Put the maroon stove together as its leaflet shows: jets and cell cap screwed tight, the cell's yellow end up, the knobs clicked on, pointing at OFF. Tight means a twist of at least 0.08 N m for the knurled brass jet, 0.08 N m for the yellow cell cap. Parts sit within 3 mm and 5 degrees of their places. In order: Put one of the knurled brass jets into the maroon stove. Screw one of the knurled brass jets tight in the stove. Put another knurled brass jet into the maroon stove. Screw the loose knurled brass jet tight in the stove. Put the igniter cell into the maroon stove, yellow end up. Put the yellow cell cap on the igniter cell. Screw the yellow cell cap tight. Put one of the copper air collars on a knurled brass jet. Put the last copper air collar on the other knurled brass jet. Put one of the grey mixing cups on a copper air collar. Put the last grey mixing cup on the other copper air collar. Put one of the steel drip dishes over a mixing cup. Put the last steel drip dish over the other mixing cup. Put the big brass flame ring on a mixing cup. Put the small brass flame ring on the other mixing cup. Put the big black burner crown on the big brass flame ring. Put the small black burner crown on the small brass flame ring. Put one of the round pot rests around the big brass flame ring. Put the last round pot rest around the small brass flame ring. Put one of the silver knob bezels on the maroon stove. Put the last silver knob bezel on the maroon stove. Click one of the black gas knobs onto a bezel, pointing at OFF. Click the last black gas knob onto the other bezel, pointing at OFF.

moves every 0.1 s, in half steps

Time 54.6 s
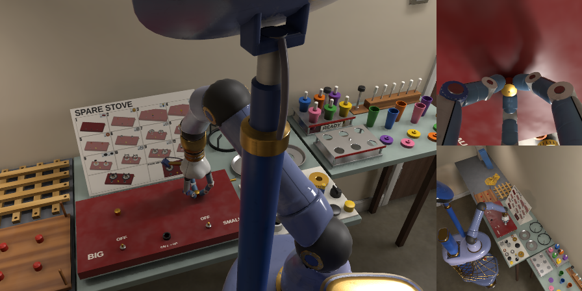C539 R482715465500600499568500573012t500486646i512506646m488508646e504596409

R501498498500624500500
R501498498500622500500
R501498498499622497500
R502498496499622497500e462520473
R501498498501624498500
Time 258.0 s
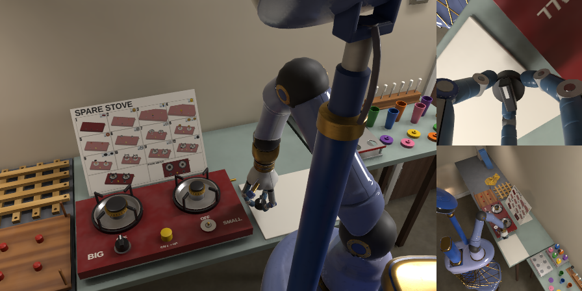C539 R530713453500600500455500589032t500476646i520512646m478512646e538584406

R448464475498596499500t500511496i487492494m513493495
R449468476500596500500
R448468475500598500500
R448470473498598499500m512492494e468506443
R449474476498596499500e465512443
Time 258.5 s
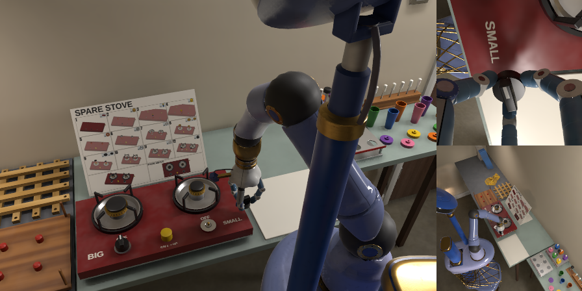C539 R517704446500600500540500592032t500476646i520511646m479513646e531584391

R449476476499596497500
R449478476499596497500
R448480475501596498500
R448482475500596500500
R450484474500596500500e465528448
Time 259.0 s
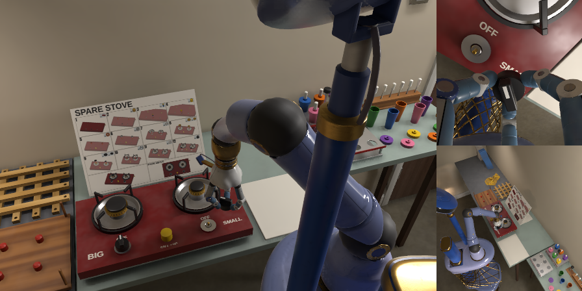C539 R503699440500600500596500529032t500476646i520511646m479512646e523588377

R452488475498596499500e463534447
R455492479499586497500
R460498481501574498500
R473506487500552500500
R484510492500530500500
